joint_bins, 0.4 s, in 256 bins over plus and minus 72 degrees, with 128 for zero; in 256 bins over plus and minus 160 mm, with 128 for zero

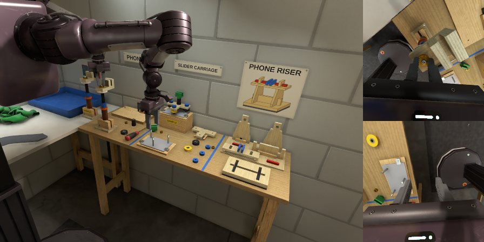R joints 108 63 -128 115 -66 -2 -128, 402 -300 211, 0 0 -100, -100 5 0, 50. L joints 117 20 -133 88 -57 26 -152, 543 139 287, 0 0 -100, 79 -62 0, 18. Torso joints 873. Base. Camera -313 -772 649, 81 38 -44, 44 -90 5

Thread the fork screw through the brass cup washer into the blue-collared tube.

128 128 128 128 128 128 128 115 127 129 130 128 126 126 138 42 128 128 128 128
